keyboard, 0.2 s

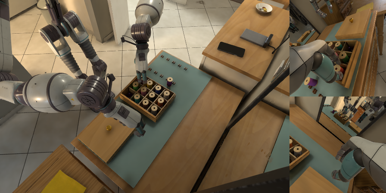R -66 717 290, -1 100 1, 89 1 -46, 42, tips 21 27 153, 30 89 154, 6 89 154. L -31 823 633, 0 100 -4, -13 4 99, 25, tips 20 -35 154, 30 -79 155, 6 -81 155. Camera 899, -1 85 52, 100 1 0

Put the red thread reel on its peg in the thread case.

L> r2 thumb 0 1 -1 index 0 -2 0 middle 0 -2 0
